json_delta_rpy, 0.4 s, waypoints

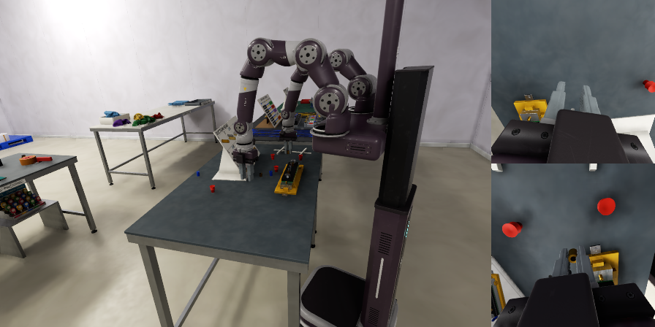R 450 -215 75, 1 0 -100, -94 -34 -1, 15. L 376 274 123, 0 0 -100, 100 9 0, 27. Base. Camera -248 1032 569, 59 -72 -36, -79 -61 -7

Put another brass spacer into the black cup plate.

{"right": {"position": {"x": -81.1, "y": 125.5, "z": 38.4}, "rotation": {"roll": 0.1, "pitch": 0.3, "yaw": 0.5}, "grip": 0.00}, "left": {"position": {"x": 0.1, "y": 0.6, "z": -0.1}}}
